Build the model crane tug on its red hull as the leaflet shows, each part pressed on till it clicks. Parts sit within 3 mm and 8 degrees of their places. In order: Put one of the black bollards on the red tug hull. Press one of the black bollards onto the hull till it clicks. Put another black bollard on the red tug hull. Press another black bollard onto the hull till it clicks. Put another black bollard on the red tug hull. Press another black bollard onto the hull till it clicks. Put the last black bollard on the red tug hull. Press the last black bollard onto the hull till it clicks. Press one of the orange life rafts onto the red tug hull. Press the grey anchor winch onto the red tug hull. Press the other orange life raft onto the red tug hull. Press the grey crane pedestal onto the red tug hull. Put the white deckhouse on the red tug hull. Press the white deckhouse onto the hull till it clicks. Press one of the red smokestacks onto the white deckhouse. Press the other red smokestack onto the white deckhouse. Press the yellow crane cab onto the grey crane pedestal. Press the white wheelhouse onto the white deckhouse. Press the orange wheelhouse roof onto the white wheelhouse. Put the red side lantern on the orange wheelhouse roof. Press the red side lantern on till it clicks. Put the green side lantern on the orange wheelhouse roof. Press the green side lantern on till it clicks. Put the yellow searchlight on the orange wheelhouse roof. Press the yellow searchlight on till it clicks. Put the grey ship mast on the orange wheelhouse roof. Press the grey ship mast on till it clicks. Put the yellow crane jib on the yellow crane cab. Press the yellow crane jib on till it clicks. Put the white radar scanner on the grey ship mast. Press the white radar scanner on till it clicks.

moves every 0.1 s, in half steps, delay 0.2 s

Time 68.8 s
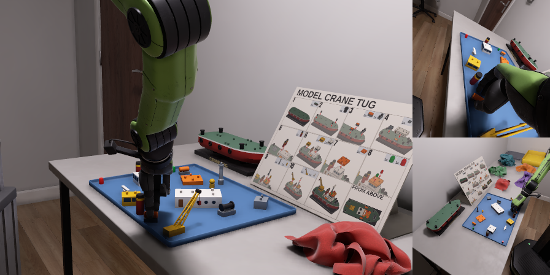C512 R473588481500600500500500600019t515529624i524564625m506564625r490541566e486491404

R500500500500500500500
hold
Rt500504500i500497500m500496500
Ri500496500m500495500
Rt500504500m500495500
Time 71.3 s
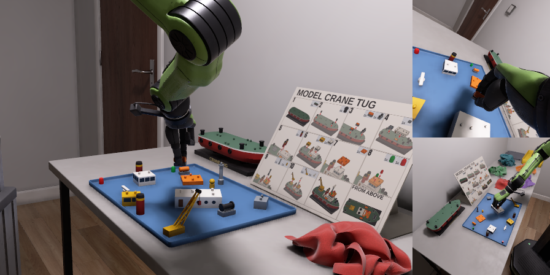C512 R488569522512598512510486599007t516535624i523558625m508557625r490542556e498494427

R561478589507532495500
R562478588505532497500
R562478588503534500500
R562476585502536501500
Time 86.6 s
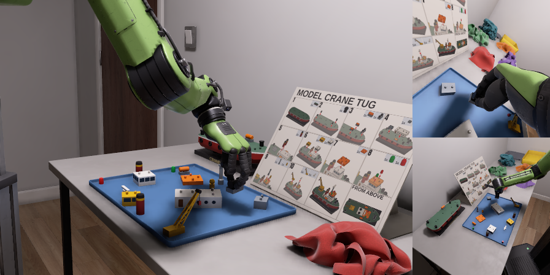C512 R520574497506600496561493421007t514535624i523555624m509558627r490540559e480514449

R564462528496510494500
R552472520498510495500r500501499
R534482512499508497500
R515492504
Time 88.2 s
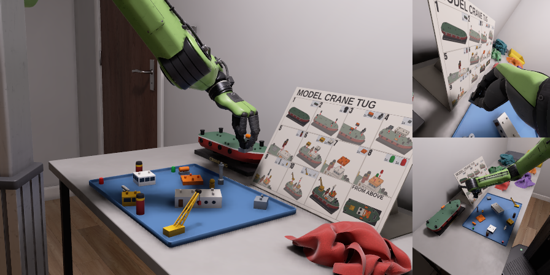C512 R527564547512599495570488430007t516535624i524556625m508558627r490543556e490510491

B517501539
B510500522
R501500496
hold
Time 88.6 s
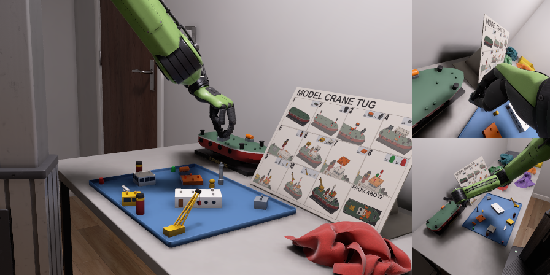C512 R515563574513599496579488440007t516535624i524556625m508558627r490543556e485510516

hold
hold
hold
hold
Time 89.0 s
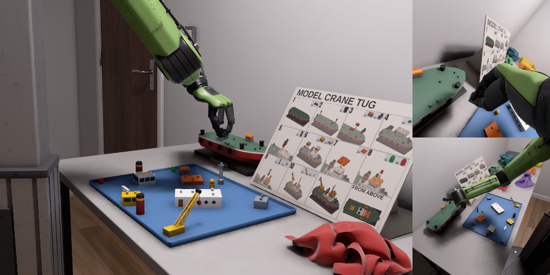C512 R515563574513599497580488441007t516535624i524556625m508558627r490543556e485510518

hold
hold
R519492512499506499500
R537484527499512499500
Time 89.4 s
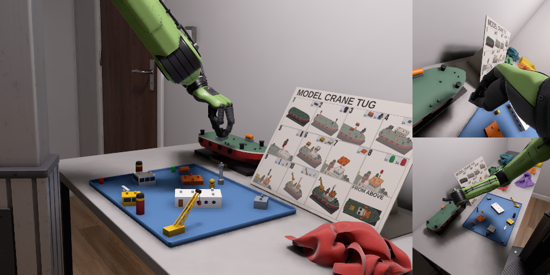C512 R514563574513599497579488441007t516535624i524556625m508558627r490543556e485510518

R556482540497518500500
R566486538497524503500
R567486531499526504500m497481489
R561484523499526504500
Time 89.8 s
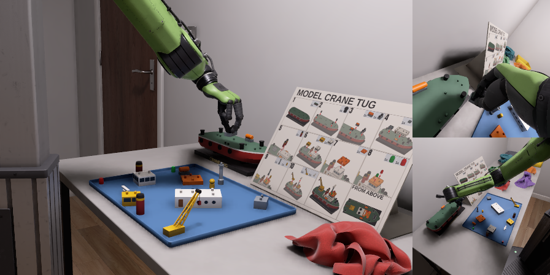C512 R525561581512599493572487431007t516535624i524556625m508558627r490543556e485505530

R554486513499526507500
R547490506500524508500
R540498499502520510500
R532504495503516508500
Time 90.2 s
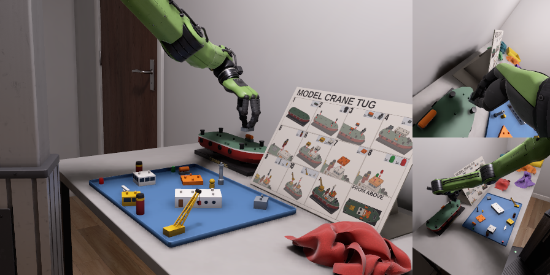C512 R535558584506599491559489420007t516535624i524556625m508558627r490543556e486498542

R518504495
hold
hold
R499500499
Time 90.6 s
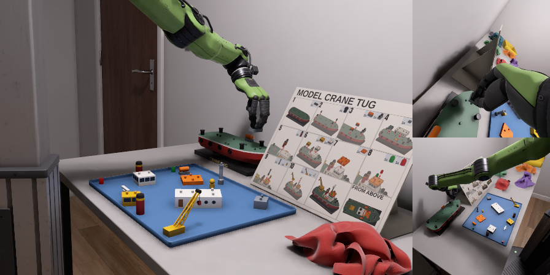C512 R541559584500600492552493415007t516535624i524556625m508558627r490543556e486490551

hold
hold
R500500500
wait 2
R504520490501504501500
R509538481504506501500
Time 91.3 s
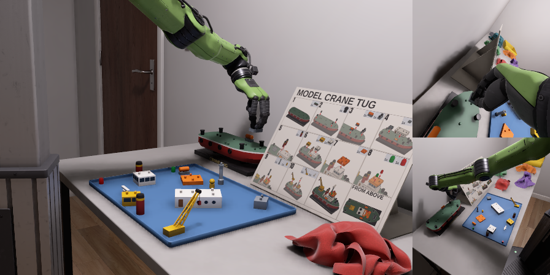C512 R541559584500600492553493415007t516535624i524556625m508558627r490543556e486490551

R508544483504504501500
R505540489507502501500
R501532493506500500500
R500524497506498500500
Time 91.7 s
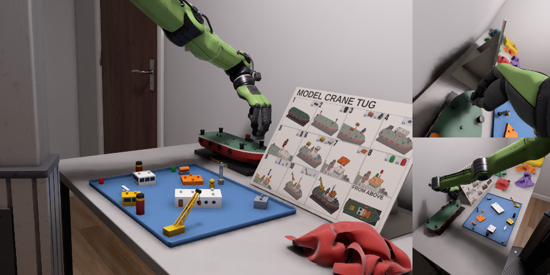C512 R542565581499600494550495414007t516535624i524556625m508558627r490543556e486489553

R501518499504498498500
R500512500504500498500
Rt503520493i498493498m497481488
R500502500
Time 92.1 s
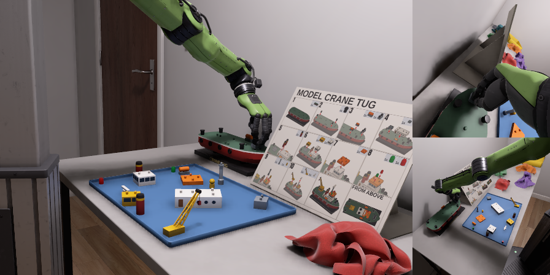C512 R542571580499600498551499414007t516535624i524556625m508558627r490543556e485488554

hold
hold
R500506500t504524491i499491497m497479487
R499512499503498500500t504527489i498490496m497477486
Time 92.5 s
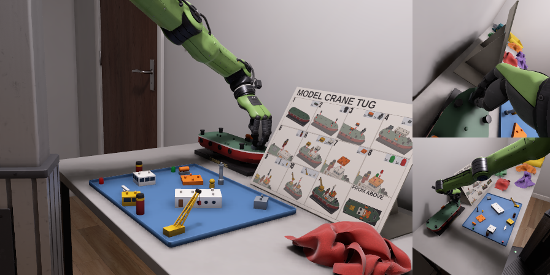C512 R542571580500600499551499414007t516535624i523556625m508558626r490543556e485488554

R496518499t504528488
R493522496t505529488m499479487
R493528496500500500500m499479487
R491534495500500500500t504531486i498488495m500484492
